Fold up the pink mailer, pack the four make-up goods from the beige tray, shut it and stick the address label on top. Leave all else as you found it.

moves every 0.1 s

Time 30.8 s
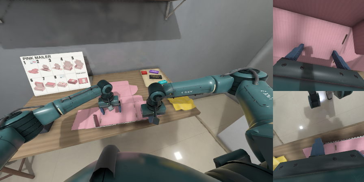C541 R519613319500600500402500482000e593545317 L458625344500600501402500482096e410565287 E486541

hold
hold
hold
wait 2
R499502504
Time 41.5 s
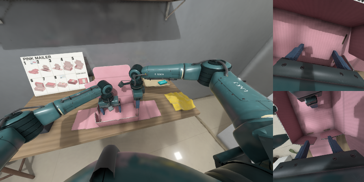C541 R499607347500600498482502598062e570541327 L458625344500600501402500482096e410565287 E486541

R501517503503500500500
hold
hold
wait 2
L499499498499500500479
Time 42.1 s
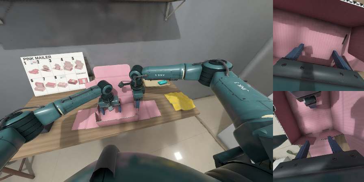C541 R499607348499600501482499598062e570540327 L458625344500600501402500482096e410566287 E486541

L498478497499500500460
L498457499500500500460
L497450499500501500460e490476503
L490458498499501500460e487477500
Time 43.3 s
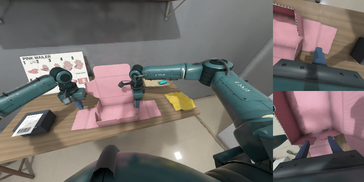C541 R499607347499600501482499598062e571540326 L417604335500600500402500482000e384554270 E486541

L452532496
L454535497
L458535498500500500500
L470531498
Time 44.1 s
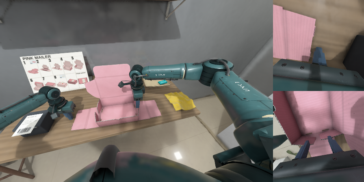C541 R499607347499600501482499598062e571540326 L395626332500600500402500482000e379560260 E486541

hold
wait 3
L505504502
L510504503
L515503504
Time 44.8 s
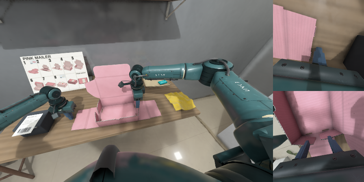C541 R500607348499600501482499598062e571540326 L396626333499600500402499482000e380561261 E486541

L515503504500500499500
L510502503
L505501502
L504495502
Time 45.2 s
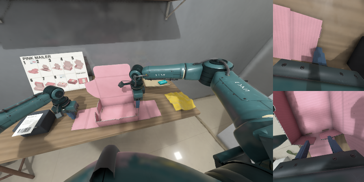C541 R500607347499600501482499598062e571540326 L399626333499600500402499482000e381561262 E486541

L505487502e498492502
L507481503
L510480503500500498500
L512482504501500489500
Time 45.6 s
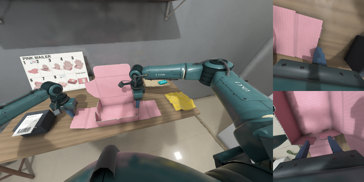C541 R500606347499600501482499598062e571540326 L401618333499600500402499481000e380558262 E486541

L515486504503500480500
L518491505505500473500
L522496505506501469500
L523501505505501468500
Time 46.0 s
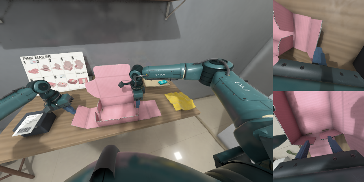C541 R500606348499600501482498598062e571540326 L405613335528596506406528482000e378560257 E486541

L517503505505500470500
L513506505505500472500
L512508504504500476514
L514496504502500485510
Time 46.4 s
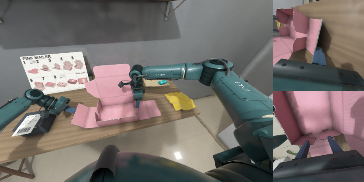C541 R500606347499600501482499598062e571540326 L412615336567573513428569487000e379568255 E486541

L519481505501500493526e499497501
L522477505501500496500e497493501
L522482505500500496533
L525488506500501496500
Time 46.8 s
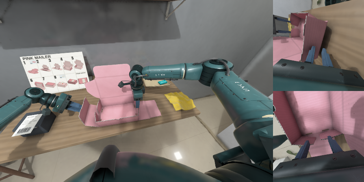C541 R499607347499600501482499598062e571540326 L420607337574566514435575488028e379567255 E486541

L528492506500501497521
L531495507500500499500
R501517499498500499496 L532498507
L535501508499500505500
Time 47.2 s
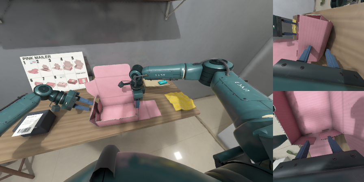C541 R499607347499600501482498598061e571540326 L431604339575564514437577489049e381568258 E486541

R502516500498500499496 L536504508498500511500
R502517500 L525506505499500518500
L511509502501499524496
L505510501502499526500
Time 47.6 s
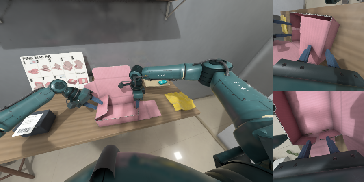C541 R500607347500600501482499598050e571540326 L443605341558580515420559487047e384565264 E486541

L503510501502499527500e505482517
L502510501502498527500
L501510501503496528500
L501510502504495528500
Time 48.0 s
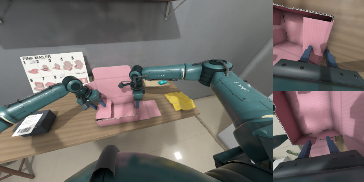C541 R500607347500600501482499598050e571540326 L444608341521596520404524485045e387558272 E486541

L500510502505495526494
L498516502511497519500
L495522501517499510484
L495528500519500504500
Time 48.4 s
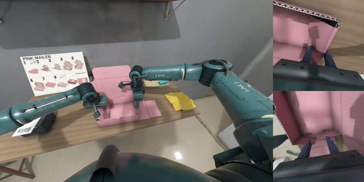C541 R500607348500600502482498598050e571540326 L443613342492593537402499481032e390558275 E486541

L497529499517500502500
L498520500511500501500
L498509501504500500490
L497504501
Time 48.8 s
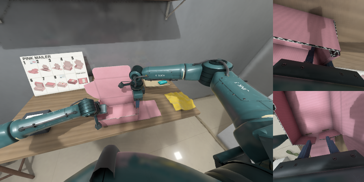C541 R500607347500600502481498598050e571540326 L442620341489584553402499481021e387564270 E486541

L499502501499501499490
L498501501
R501516500 L499501501499501500492
L498500501499500500493
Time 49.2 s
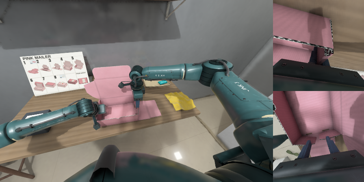C541 R500607347500600502482498598050e571540326 L440620341490585552402500481009e386563268 E486541

L499500501500500500495
L499500501
hold
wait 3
R501506500498500500497 L499509501500501499507
